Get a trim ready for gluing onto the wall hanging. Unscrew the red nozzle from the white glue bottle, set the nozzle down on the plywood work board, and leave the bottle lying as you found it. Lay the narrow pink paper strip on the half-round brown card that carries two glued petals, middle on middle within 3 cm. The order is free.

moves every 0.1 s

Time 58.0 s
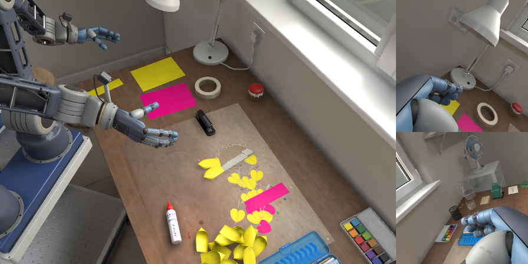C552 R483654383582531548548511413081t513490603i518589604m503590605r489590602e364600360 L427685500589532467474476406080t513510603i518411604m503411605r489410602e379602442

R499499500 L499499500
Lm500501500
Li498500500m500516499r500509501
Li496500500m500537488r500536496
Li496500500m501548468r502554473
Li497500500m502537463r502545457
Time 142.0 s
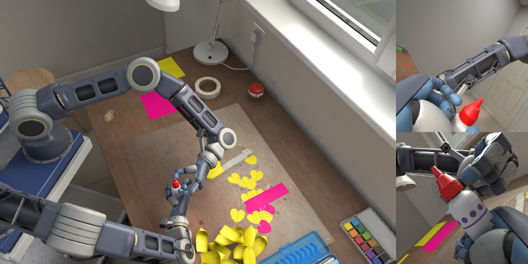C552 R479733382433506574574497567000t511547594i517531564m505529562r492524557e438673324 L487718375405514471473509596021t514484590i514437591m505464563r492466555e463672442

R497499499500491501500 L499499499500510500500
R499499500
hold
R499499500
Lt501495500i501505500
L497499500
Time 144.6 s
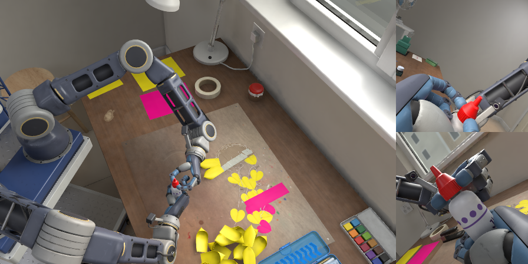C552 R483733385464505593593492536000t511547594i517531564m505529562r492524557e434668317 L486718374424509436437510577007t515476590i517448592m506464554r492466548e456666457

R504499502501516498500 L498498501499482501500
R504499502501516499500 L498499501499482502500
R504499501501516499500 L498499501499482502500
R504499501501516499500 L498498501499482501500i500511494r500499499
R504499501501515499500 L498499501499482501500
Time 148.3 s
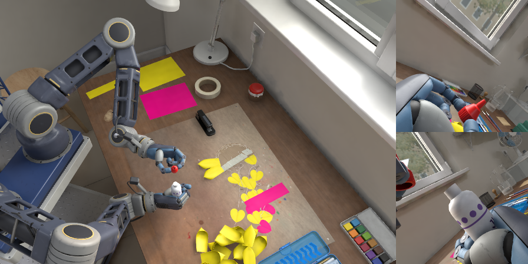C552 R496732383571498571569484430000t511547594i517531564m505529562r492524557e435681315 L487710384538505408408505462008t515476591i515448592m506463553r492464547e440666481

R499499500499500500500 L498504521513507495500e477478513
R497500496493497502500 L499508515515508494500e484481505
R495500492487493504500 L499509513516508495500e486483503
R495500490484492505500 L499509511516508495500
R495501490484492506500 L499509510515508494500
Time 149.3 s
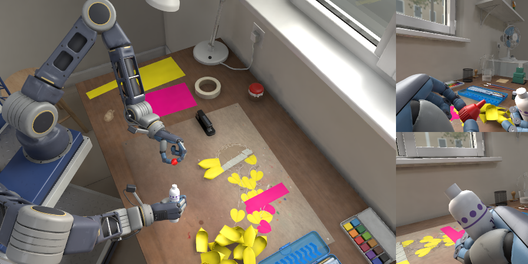C552 R491735374549545574587469461000t511547594i517531564m505529562r492524557e427655314 L486722397516553416406535504008t515476591i515448592m506463553r492464547e427649484

R495501492484492506500 L498510509516508494500e498489494
R495501491484492506500 L498509508515508495500e499489493
R495501492484492505500 L498510508515507495500e500490493
R495501492483493505500 L499510508515507494500
R495502492483493506500 L498510508515508495500
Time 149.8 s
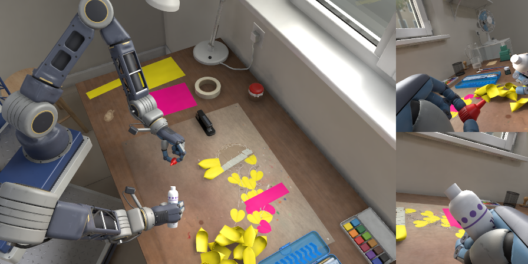C552 R488738369533571562594471484000t511547594i517531564m505529562r492524557e422642320 L485729402512573433413540528008t515476591i515448592m506463553r492464547e426643480

R495502492484492506500 L498510508516508495500
R495502492484492505500 L498510508516508494500
R496502493484493505500 L498510507515508495500e502493492
R496503493484493505500 L498511508515508495500e503494491
R495504493484492505500 L498512508515508495500e507490483
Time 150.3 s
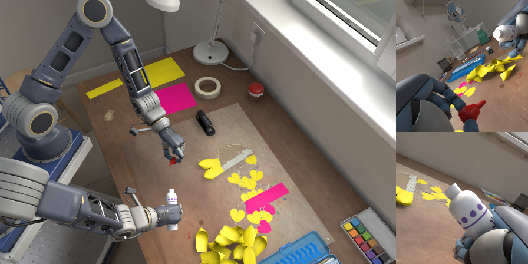C552 R486741364517590541598479506000t511547594i517531564m505529562r492524557e419633327 L484736407512589455423537553008t515476591i515448592m506463553r492464547e428638475

R495504493484493505500 L498512507515508495500e510487476
R496505494484494505500 L498513507515507495500e512489474
R495506495485494505500 L497515506514506495500e519486458
R496509496486495503500 L497518505511505496500e528488440
R497514497488497501500 L498520504508504497500e533497433
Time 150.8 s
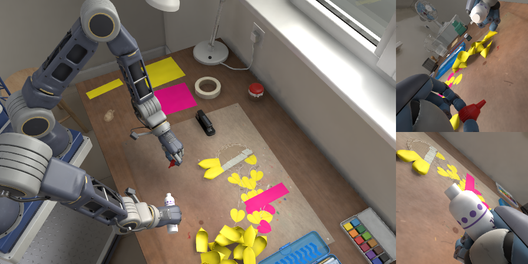C552 R483746361506599515597491521000t511547594i517531564m505529562r492524557e420630337 L484746411516596476434528569008t515476591i515448592m506463553r492464547e437631454

R498517499489498500500 L499521504506503498500e533507433
R498517499490498500500 L499520503505502498500e528514445
R498518500492499499500 L499519501e522518462
R499516500 L499516501t500490495i502510495e517518476
R499513501 L500513500e512515485
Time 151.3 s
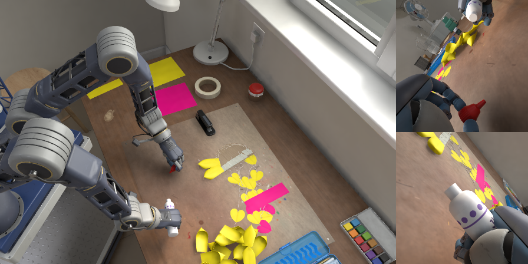C552 R483755360507600502597493524000t511547594i517531564m505529562r492524557e426634349 L484756412517597481436526573008t515476591i515448592m506463553r492464547e451638429

R499507500499501500500 L499507500e507509491
hold
hold
hold
Rt502511495i500497498m500499500r500500503 L499501500t500491496
Rt501478510i500504525m500508531r498512534 Lt500496498i501504498
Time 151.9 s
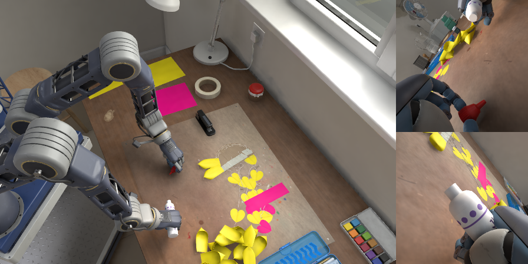C552 R483757360506600501597493524000t511546595i517531564m505529563r493524558e428636351 L484758412517597481436526572008t515476591i515448592m506463553r492464547e453641426

Rt501474509i501529541m499527542r497528544 Lt500501500i500499500
Rt502483506i501529539m500528538 Lt500503500i500497500
Rt501496501i501524520m500521516r498520515 L499500500t499505501i499495500
Rt501502500i499506503m498506503 Lt499510500i498488499m500501503r500501503
Ri499499500 Lt499507500i499490499m500500505r500501504
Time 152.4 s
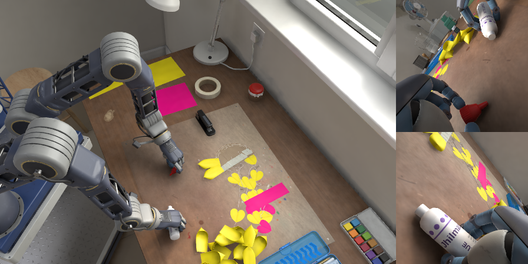C552 R483757360506600501597493524018t513526604i518557605m503554605r490552602e428636351 L484758412517597481436526572016t514481591i514442592m506463553r492464547e453641426

Rt500503499i500496499m500497500 Lm500500506r500501504
Rt500504499 Lt500500499i500498500m500500505r500501505
Lm500500504r500501504
Ri500497500m500498500 Lm500500503r500501504
hold
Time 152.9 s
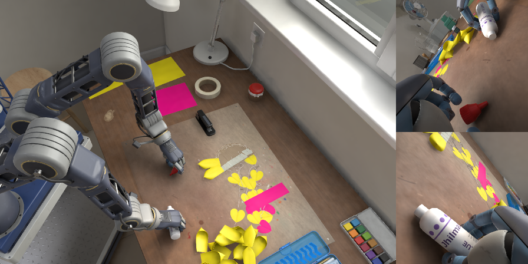C552 R483757360506600501597493524014t513527603i518556605m503552605r490552602e428636351 L484758412517597481436526572023t514485590i514436591m506463561r492466554e453641426

Rt500502500 L500496500t499504500i499496500
Rt500501500i500499500m500500499 L500482500t498505501m500500501
Rt500499500i500501500m500502500r500501500 L501468499t499504500
Rt500497500i500504500m500504500r500504500 L511465495502501500500t500502500
Rt500495500i500506500m500506501r500506500 L524470490503502499500
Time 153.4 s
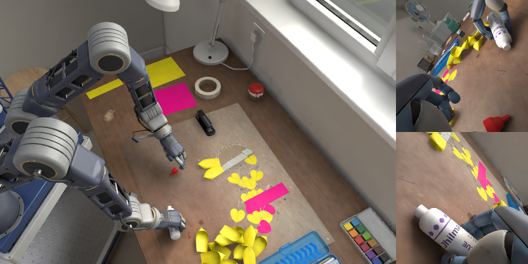C552 R483757360506600501597493524017t513525604i518557605m503553605r490553602e428636351 L486747411517597482436525573029t513489591i513432591m506463562r492466555e446632424

Rt500485501i500514500m500514501r500515500 L536482485505503499500
Ri500509500m500514500 L545493482507503499500
Ri500506500r500510500 L548498481507503498500
L548498481507504498500
Rr500502500 L548498480507504498500
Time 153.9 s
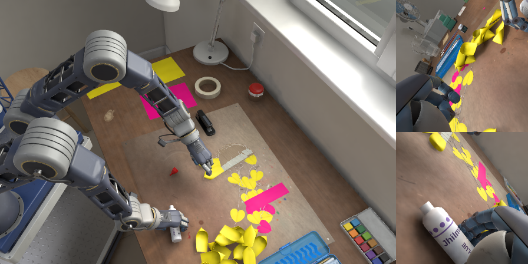C552 R483757360506600501597493524045t513511605i518568605m503568605r490568602e428636351 L510743402518598492442517580029t513490591i513432591m506463562r492466555e447633416

L548498480507503498500
L548498481507503498500
L548498481507504498500
L548498481507504498500
L548498481507503498500
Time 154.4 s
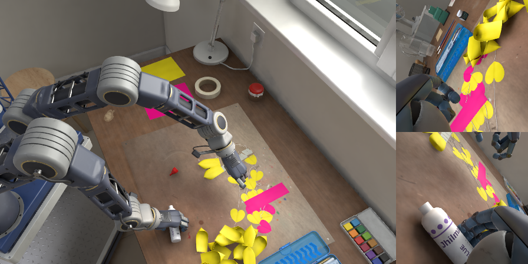C552 R483757360506600501597493524046t513510605i518568605m503569605r490569602e427636351 L538743392521598504448507585029t513490591i513432591m506463562r492466555e455646406

L549499482507503497500
L548502484507503497500
L540510493
L532518503502501499500
L523518508
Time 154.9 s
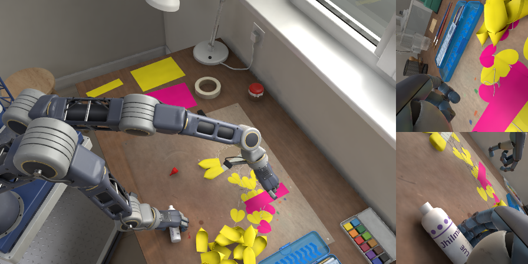C552 R483757360506600501597493524046t513510605i518568605m503569605r490569602e427636351 L562747387523596513452500588029t513490591i513432591m506463562r492466555e464674403

L510509503
L502500501
hold
hold
L499499500
R499498500
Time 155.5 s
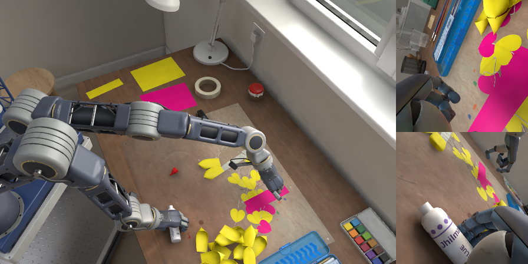C552 R483757360506600501597493524046t513510605i518568605m503569605r490569602e427636351 L565750387524596513452500588029t513490591i513432591m506463562r492466555e466681405

R499485500 L499505500
R499470500 L500511501
R498462497500500499500 L500513501
R496461493501501497500 L499513501
R492464482501504493500 L499510500
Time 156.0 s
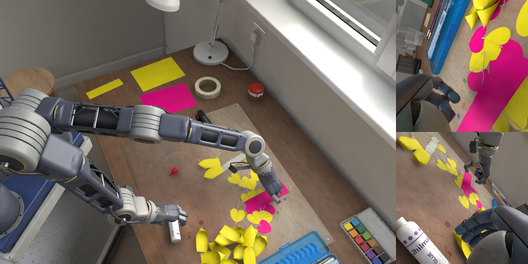C552 R482740357510599502597489522046t513510605i518568605m503569605r490569602e418625348 L565756388524596513452500588029t513490591i513432591m506463562r492466555e466686406

R488469472501507490500 L499506500
R486472465501509487500 L499504500
R484474461501510486500 L499504500
R484475461501509486500 L499504500
R484475461502509485500 L499504500
